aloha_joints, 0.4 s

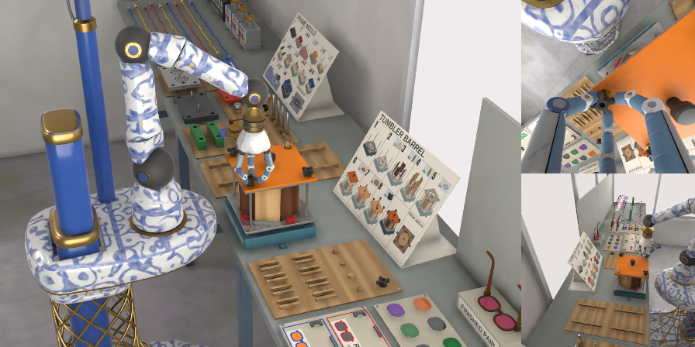R joints 45 -12 32 132 6 60 -37, 321 -47 224, -3 -1 -100, 94 35 -3, 26, tips 0 -24 147, 17 9 146, -18 10 146. Torso joints 540. Base. Camera -224 -1748 1349, 27 80 -53, 95 -32 0
[0.790, -0.215, 0.558, 2.296, 0.107, 1.053, -0.651, 0.18, 0.000, -0.024, 0.147, 0.017, 0.009, 0.146, -0.018, 0.010, 0.146, 0.540, 0.000, 0.000, 0.000]

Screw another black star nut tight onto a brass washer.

[0.785, -0.222, 0.549, 2.301, 0.126, 1.040, -0.666, 0.24, 0.000, -0.029, 0.147, 0.023, 0.013, 0.146, -0.024, 0.013, 0.146, 0.540, 0.000, 0.000, 0.000]
